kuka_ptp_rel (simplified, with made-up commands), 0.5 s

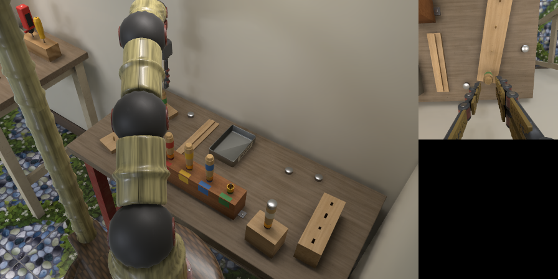R joints -53 56 8 52 0 64 39, 510 644 970, 0 0 -100, -25 97 0, 32. Torso joints 283. Camera -124 -368 1871, 46 53 -72, 76 -65 1

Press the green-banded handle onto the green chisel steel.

PTP_REL {A1 -0.02, A2 1.65, A3 0.93, A4 -0.27, A5 0.00, A6 -2.29, A7 0.02}
